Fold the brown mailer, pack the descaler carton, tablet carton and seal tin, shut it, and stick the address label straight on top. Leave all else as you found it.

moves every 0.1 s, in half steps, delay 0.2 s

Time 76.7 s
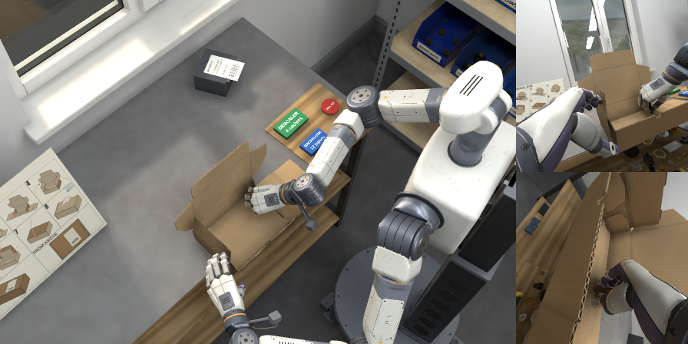C560 R507925474478583551407499463000t515542622i522553624m504554623r488554620l473553609e584882529 L489906414502563578551566445086t515504624i521402626m504403625r487402622l473405607e574906355

L487506538492502500500
L477508540488512498500
L474508538486516496500i501499499
L474510536484518496500
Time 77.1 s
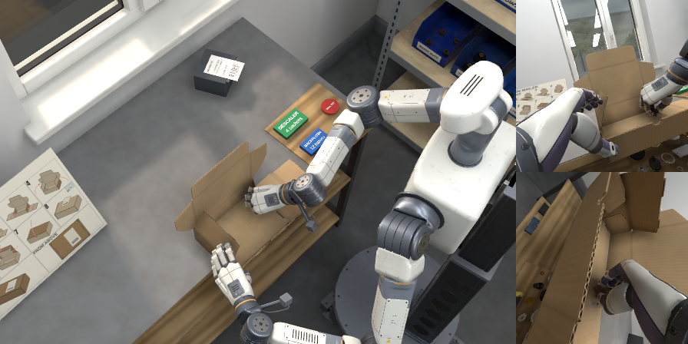C560 R507925474478583552407499463000t515542622i522553624m504554623r488554620l473553609e584882529 L490906422497566575554565446086t515504624i521403625m504403625r487402622l473405607e581908357

L480512530478520494500
L486514524474522494500
L490514520470520494500i500501501
L494516518468518492500
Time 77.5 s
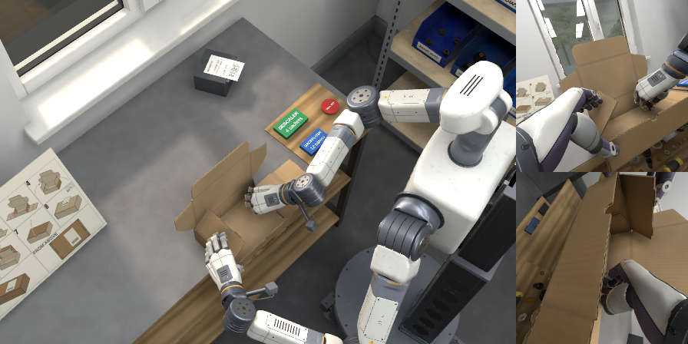C560 R507925474478583552407499463000t515542622i522553624m504554623r488554620l473553609e584882529 L487908428509575565547554430088t516505624i522402624m504403625r487402622l473405607e568903354

L494518518466516490500
L492518514468514492500t498498500
L492518510468514494500
L494520504470516494500t498497501
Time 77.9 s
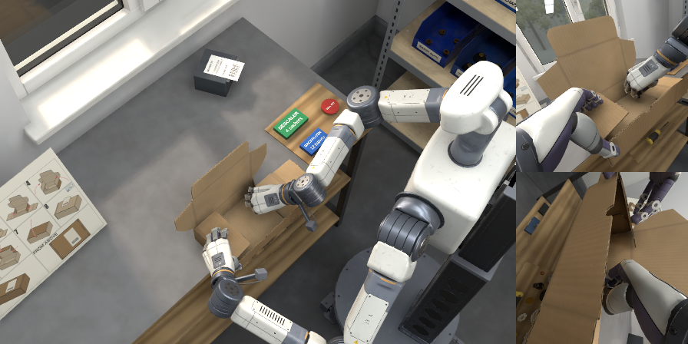C560 R507925474478583552407499463000t515542622i522553624m504554623r488554620l473553609e584882529 L487911431521587544539534415088t516505624i522403625m504402625r488401622l473405607e555894350

L494516494476522498500r500502500
L494514488482530500500t497502500i499496500m500496500r500499500l499494497
L492514486486534502500t497503500l499493497
L490512488488536504500t500498500i500502500m500501500r499510501l500501501
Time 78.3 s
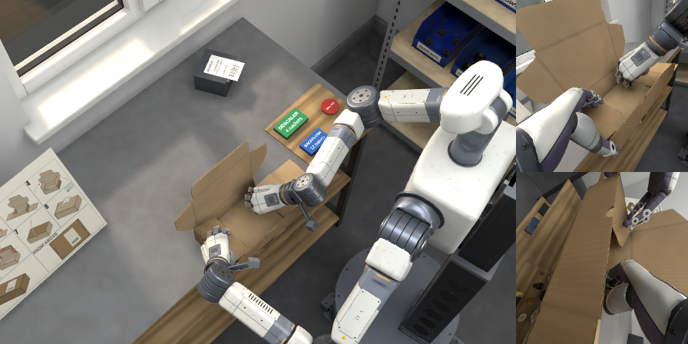C560 R507925474478583551407499463000t515542622i522553624m504554623r488554620l473553609e584882529 L487913430526594523527516405086t515504625i521402625m504402625r488397621l473404607e545885349

L488510494490536506500t502478502i500513502m500508500
L486510498494536510500t503461500i500521502m500513500r499511501
L484510502496536512500t503457495i499523500m500513500
L484508508498534512500i499516499m500509500r500509501l500503501
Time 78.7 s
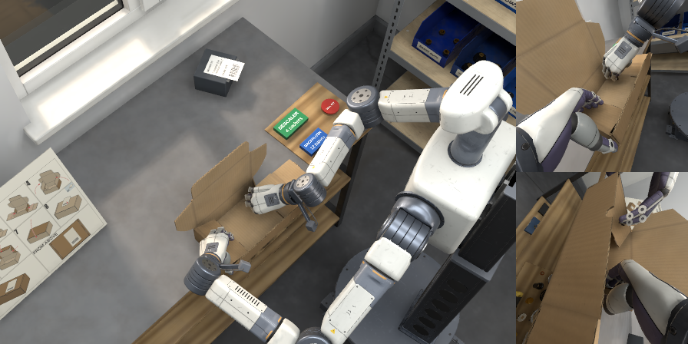C560 R507925474478583551407499463000t515542622i522553624m504554623r488554620l473553609e584882529 L486914427525596510501510400071t515493626i521408627m504405625r488399620l473404606e537882353

L486506516502532512500t505460482i500527492m500527496r500516501l500511502
L490504520504532512500t504471488i500520494m500527497r500506501l500523502
L492504522506532512500t502482493i500509497m500518498r500503500l499522501
L494502524508530510500t501492497i500493502m500503500r500502500l500514500
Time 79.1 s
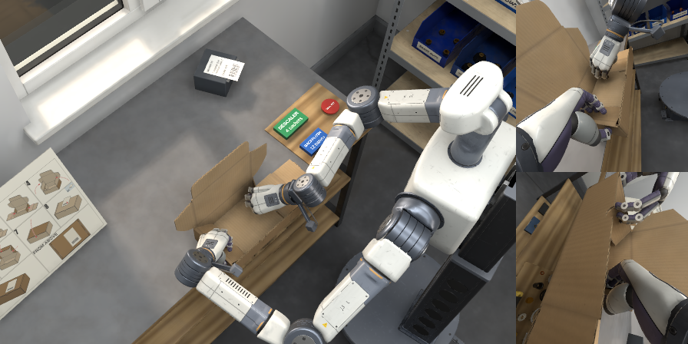C560 R507925474478583552407499463000t515542622i522553624m504554623r488554620l473553609e584882529 L483915427517598503475508403027t514472624i521437624m504423625r488413622l473413609e532881359

L494502524508530510500t499495499i500490503m500499501r500501500l501500500
L494506524506530510500t499495499i500497501m500499501l500497500
L494510522502530510500t500496500i500506498m500501500r500498500
L496512520498530510500t500498500i500506498m500500499r500497500l499498500
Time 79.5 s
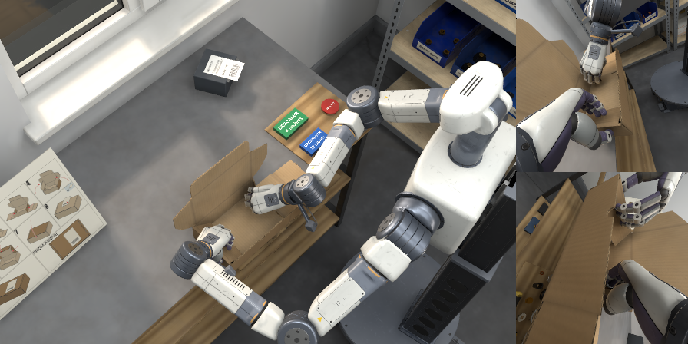C560 R507925474478583552407499463000t515542622i522554624m504553623r488554620l473553609e584882529 L482914430510599504454508412031t516478624i520433624m505429625r488414622l473427609e528882363

L496516520494532512500t500499500i500501499m500497500r500495500l500496500
L496520520492528514500t500496499i500501499m500498500r500497500l500498500
L494526516492522512500t499497499i500498500m500497500r500497500l500497500
L494528510494516510500t498495499i500493503m499499501r500509500l500509500
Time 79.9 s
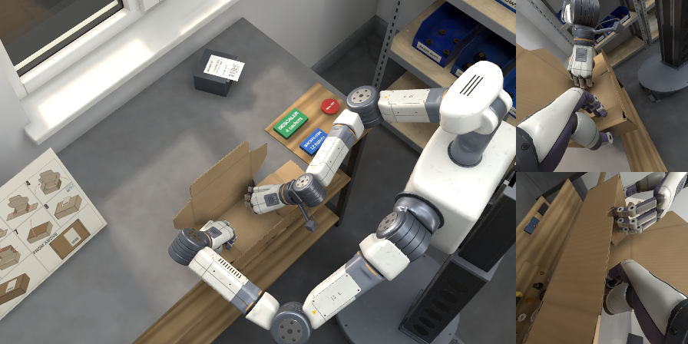C560 R507925474478583552407499463000t515542622i522554624m504554623r488554620l473553609e584882529 L482916433502600499435500424034t517482625i521438622m505428624r488409622l473423609e525882369

L494530506496508506500t499486498i500496502m500502500r500522500
L494530502496504504500t500477495i500506499m500505499r500523500
L494528500t502470492i500514496m500507498
L494528502t504464488i500517495m500508498
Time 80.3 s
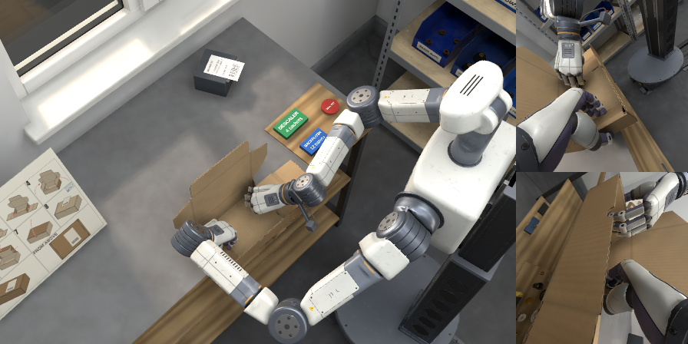C560 R507925474478583552407499463000t515542622i522554624m504554623r488554620l473553609e584882529 L481920433494600494429492430034t516480624i521433624m504428625r488424622l473431609e524883371

L496526504500500500500t504466487i499515494
L496526504t504463484i499515495m500506498r500502500l500501500
L496528502498502500500t504463484i499516495m500505499r500504500l500503500
L496530502
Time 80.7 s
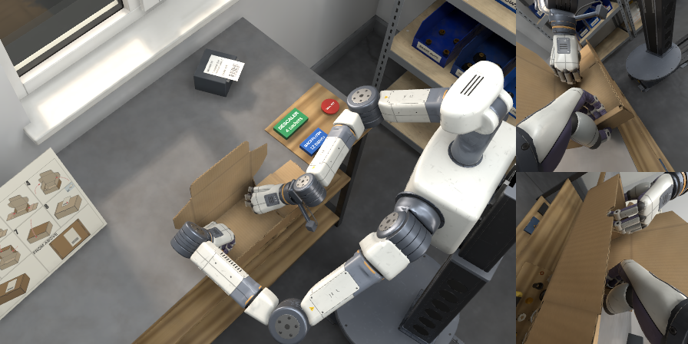C560 R507925474478583552407499463000t515542622i522554624m504554623r488554620l473553609e584882529 L480922432492599493429489430021t516472623i520438623m504436623r488433622l473432609e524883371

hold
Li500517494r500506498
hold
hold
hold
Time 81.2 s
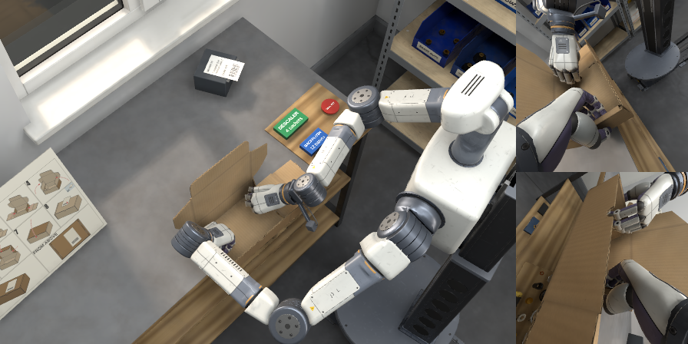C560 R507925474478583552407499463000t515542622i522554624m504554623r488554620l473553609e584882529 L480922432492599492428489431020t515472623i520437624m504435623r487436622l473434609e524883371

hold
hold
L494530502500500498500
L492528500502500496500
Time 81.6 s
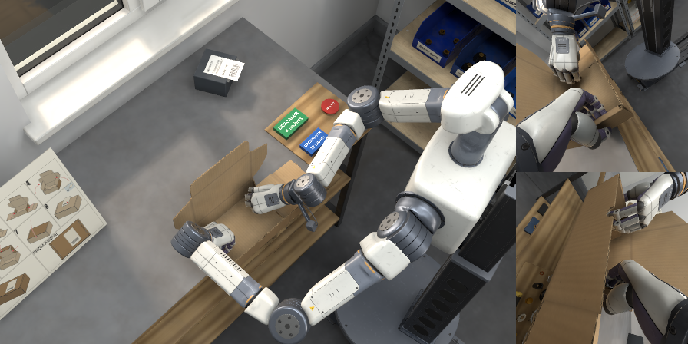C560 R507925474478583552407499463000t515542622i522554624m504554623r488554620l473553609e584882529 L479922432492599492428489431020t515472623i521438623m504436623r487437622l473434609e524883371

L490528498504500494500
L488528496508500490500
L488526494512500486500
L488526494516498480500
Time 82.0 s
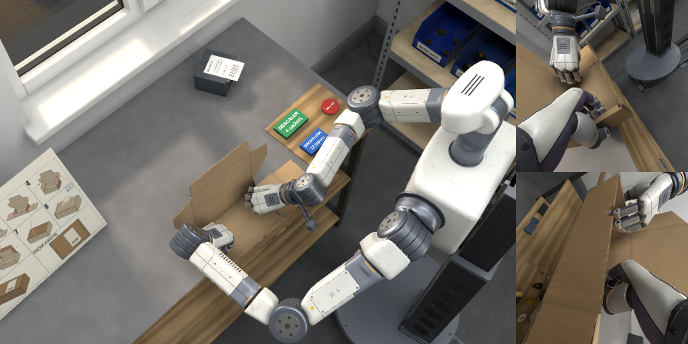C560 R507925474478583551407498463000t515542622i522554624m504554623r488554620l473553609e584882528 L479922432493600494428491431019t516470623i521438623m504435623r487436622l473434609e523883372

L486524494520498478500
L488524496522500476500e494500512
L492522498522500478500t504474488e490494508
L494518500518500480500
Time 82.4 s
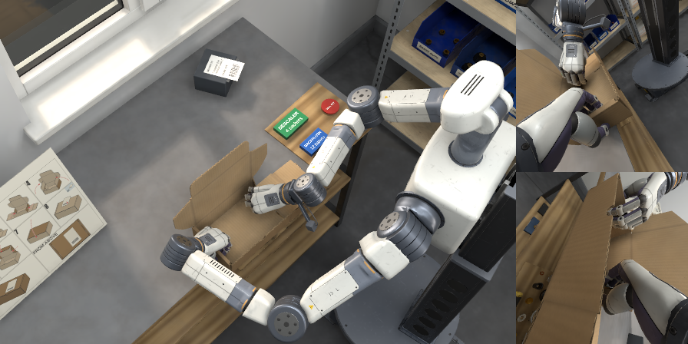C560 R507925474478583551407499463000t515542622i522554624m504554623r488554620l473553609e584882529 L478922430505600505429508430013t516463621i521437624m504435624r487435622l473434609e523884374

L498514506514500486500t504477489i499518493m500506498r501505498l500504500
L498514506508500492500i499519493m500507498l500503499e498500506
L498514506504500496500e498498502
Ll501503499
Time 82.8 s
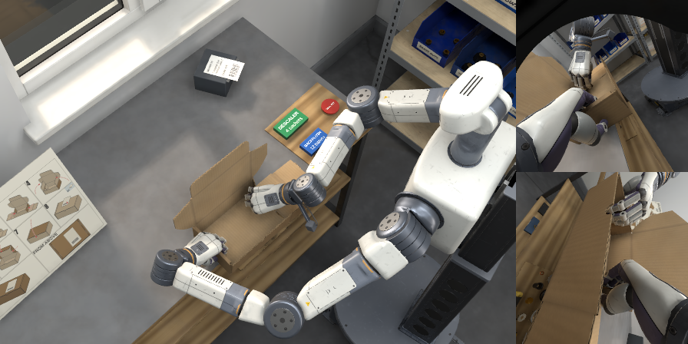C560 R507925474478583552407499463000t515542622i522554624m504554623r488554620l473553609e584882529 L477923429518597518431526432003t516458619i521440623m504438623r487438621l473434609e521883376

Ll501502500
L500514508502500498500
R500532504t504524488i498487494m501495498l500500499 L500514508500500500500
R500522502t501509497i499495498m500498499r500499500l500500499 L500516510492500510500
R498512500498498494500t500499500i501501500m500501500r500501500l500501500 L500516512482500522500
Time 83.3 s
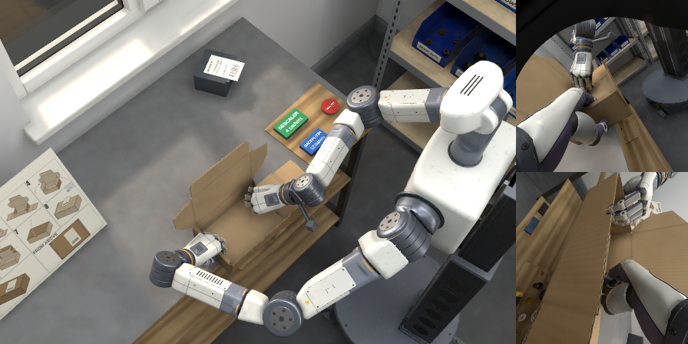C560 R507925474478583552407499463000t515542622i522554624m504554623r488554620l473553609e584882529 L477923429520596518431527433003t516458619i520441624m504439623r488438621l473435609e520882376

R502500496492496494500t501497500i501503500m499503500r500503500l500503501 L500518514476500526500
R508492488486494496500t500496499i501505500m500505500r500506500l500506501 L500522514474502528500
R516488480478490498500t501486501i500514501m500514501r500510500l500516500 L500524516474502528500
R522488476472488496500t500486502i500512501r500511501 L500526514476500526500t503476488r500503499l499501500
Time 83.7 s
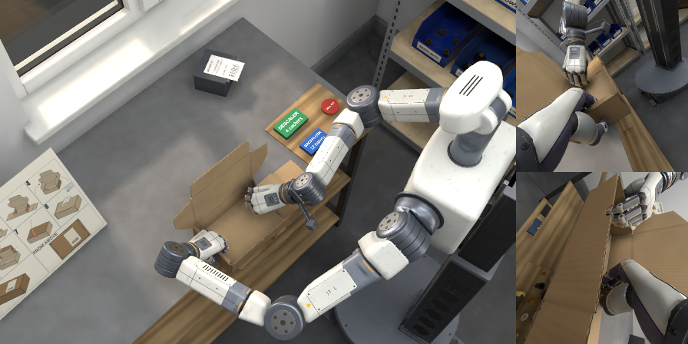C560 R508925473479584549408500461001t514539622i522556624m504555623r488555620l473554609e584882529 L477923430507600507428510431003t516458619i520440624m504439623r488439621l473436609e521880372

R514492474472488494500m500508501r500510501l500510500 L498526512486500516500
R498496472472490494500t500496501l500505500e506502512
R474500472476494492500m500501501e488484498 L494526508500500502500t503472486i500519493m500506499l500502500
R456506475482496488500e474470486 L494526506500500500500t502478490i500515495m500505499
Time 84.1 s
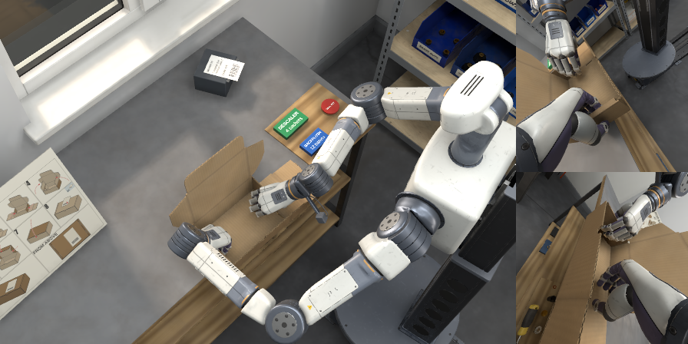C560 R512922467478592532411494455028t515526624i522568625m504568624r488567621l473570609e588884534 L477923430490599490427486433004t517460620i520441624m504440622r488440620l473437609e522878370

R448512481488498490500e474476476 L494522504506500492500t500492497i499505498m500502499r500501500l500500499
R450518493490500492500e482488476 L494516504514500484500t499501500i499499500m500499500r500499500l500497500
R462524499494500494500 L492500504514500484500t500503500i499497500m500497500r500497500l500495500
R476524504 L494474502510500490500m500497500
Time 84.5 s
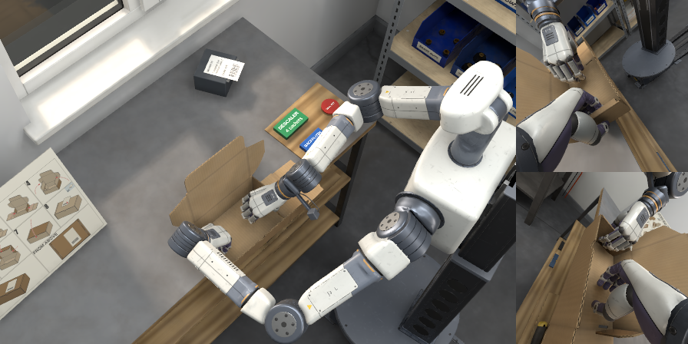C560 R506923462483597518412494453030t515524624i522569625m504570625r488570621l473572609e584880531 L477923431491599492427488433005t517461621i521441624m504441623r488440620l473439609e521879370

R490514502498500500500 L496442500508500494500
R498512504 L494428498m500501500
R498512504 L486442498i500501500m500501500e484468498
L480458496t499502500i501500500r500498500l500498500e484464496
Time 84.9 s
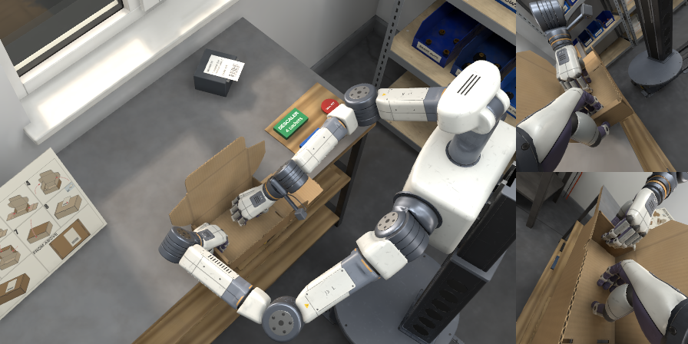C560 R500926461486598515412495453031t515523624i522569625m504570625r488570621l473572609e582879529 L476917431500600499426499432010t517464621i520439624m504438623r488438620l473434609e520878372

Rt501502501 L482482494i500501500
L486504494t499502501m500499500l500498500
L492520498t499504502i500498500m500497501r500498501
L496524500t499505503i501496501m500497502
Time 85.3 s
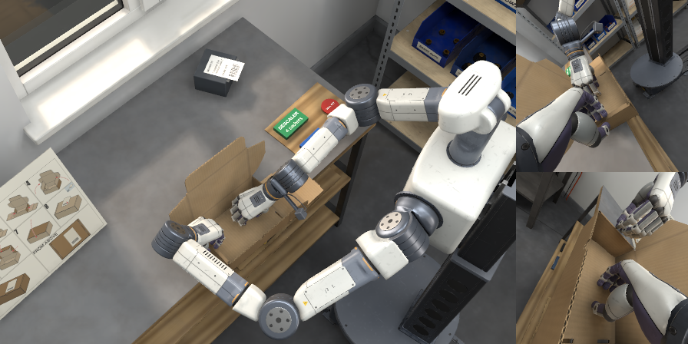C560 R500926461486598515412495453031t514523624i522569625m504570625r488570621l473572609e582879528 L473907430500600500427500432012t516465621i520438624m504438623r488436620l473432609e517872371

Rt502502500 L498532500
L496540500t500502501i501494502
L496544498i501492503m500497502
L494548496i500491504
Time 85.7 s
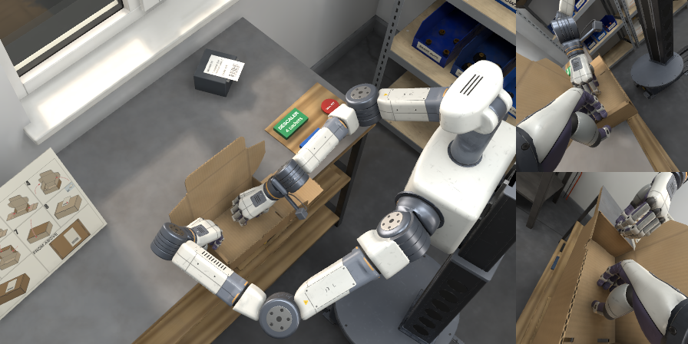C560 R501925462486598515412495453030t514525625i522569625m504570625r488570621l473572609e582879528 L473908430500600501427501432017t515470624i521440623m504437623r488434621l473432609e517872372

Li500489504m500495503
Rt502499500 Li500487505m500494503
Li501486505m500493503
Li501485505m500492504
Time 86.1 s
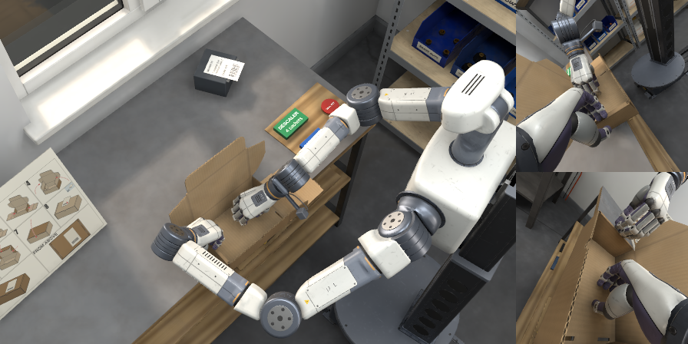C560 R501925462485598515412494453029t515526625i522569625m504570625r488570621l473572609e583880528 L473909430500600502427501432016t515470624i521441622m504439623r488434621l473432609e517873372

Rt502498500 Li500484505
Li500483505m499492504
Li500482505
L494548498m499492503
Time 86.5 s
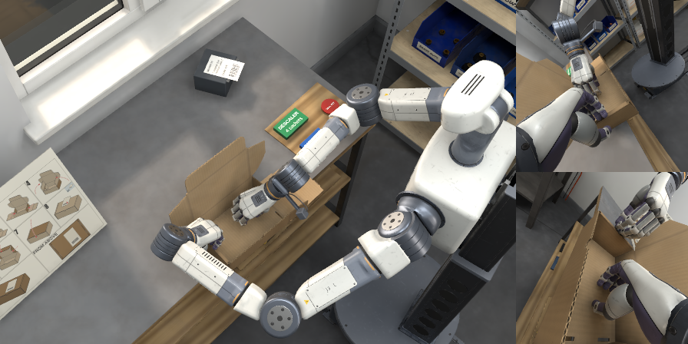C560 R501925462485598515412494453029t515525624i522569625m504570625r488570621l473572609e583880529 L473909430500600502427502432017t515470624i521440623m504437624r488434621l473432609e517873372

L496542498i501481504
Rt503498501 L496532500
L496514500i501481503m500494502
R496514502 L496494498496498500500t500506500i501475502m500490501r500494500l500494500
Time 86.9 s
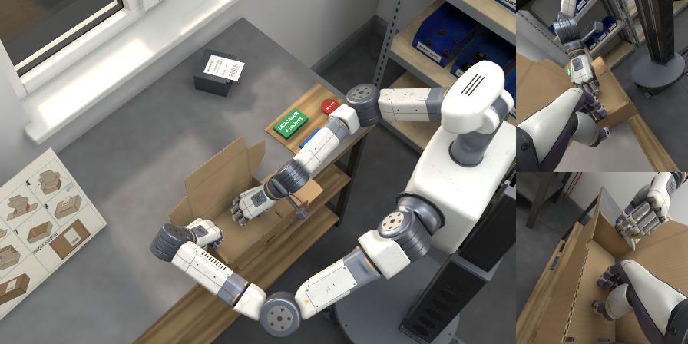C560 R501926462485598515412494453030t514525624i522569625m504570625r488570621l473572609e583880529 L473908430500600502427502432019t515470624i520438624m504434625r488434621l473432609e517872372

R498522504 L484478482500484498500t500512500i501470499m500484500r500489500l500489500
R500530504 L468464464502470496500t500507501i500502499m500494500r500495500l500495500
R500532504t503501500 L463468460502464492500t500514501i499502499m500492499r500487500l500488500
L462480466500466488500t500515500i499500499m500492499r500485500l500487500
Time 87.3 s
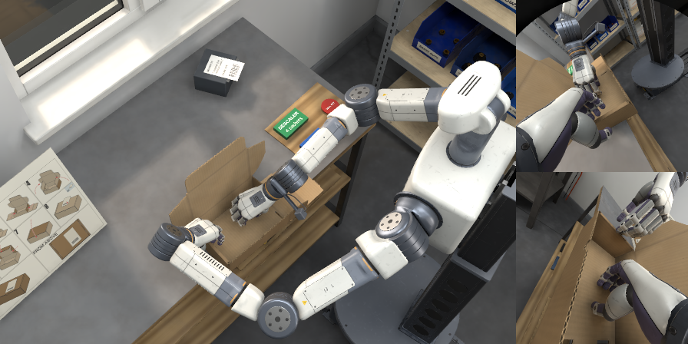C560 R500925461486598515412495453032t515522625i522569625m504570625r488570621l473572609e582879528 L471906428502600501430502429043t515476624i522412627m504423626r488428621l473426609e517871371

Rt505501501 L464488476498466484500t500513500i500495499
Rt506501501 L468494482496468482500
Rt507502501 L470494482494468480500l500499500
L470496482494468480500
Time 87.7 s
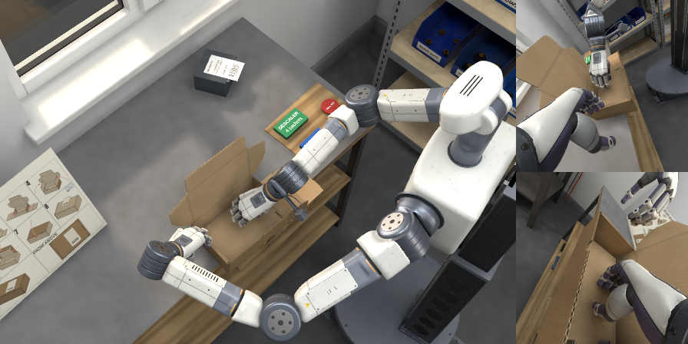C560 R500926461486598515412495453032t512522624i522569625m504570625r488570621l473572609e582879528 L465900421510600502451507413065t515492624i521412625m503413625r488413621l473410609e517868370

Rt507502501 L468496482496466480500
Rt508502501 L468498484496466480500
L468498490496468482500
Rt508503501 L468502502498468482500
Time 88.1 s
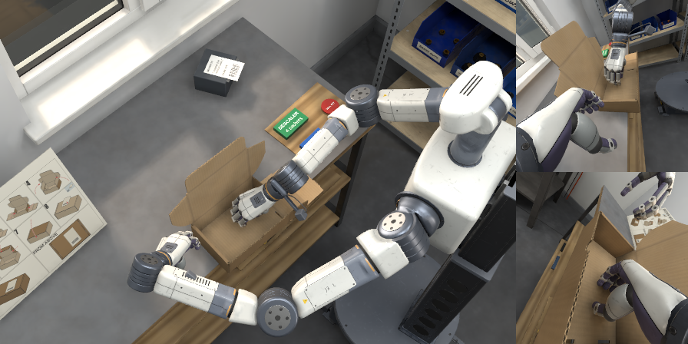C560 R500926461486598516412495453031t513523624i522569625m504570625r488570621l473572609e582879528 L460898417524597503475509404068t515495625i521412625m503411625r488411621l473410609e515866372

Rt509503500 L466504516500468480500
L466508526500468480500
Rt509503500 L466508532500468480500
Rt509503500 L466510532500468480500
